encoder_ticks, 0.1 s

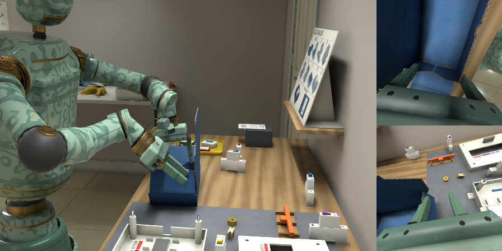R joints 76 47 -85 125 47 -92 109, 544 -168 121, 76 4 -64, 5 -100 0, 45. L joints 78 30 -81 107 98 -110 22, 481 101 65, 16 0 -99, -99 -2 -16, 100. Torso joints 270. Base. Camera 679 -1213 533, -11 96 -25, 99 12 1
2909,2585,1075,3473,2582,996,3289,45,2936,2390,1122,3269,3161,792,2296,100,270,0,0,2048

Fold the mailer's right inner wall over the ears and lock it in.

2912,2529,1086,3465,2613,931,3322,45,2927,2387,1123,3249,3166,800,2276,98,269,0,0,2048
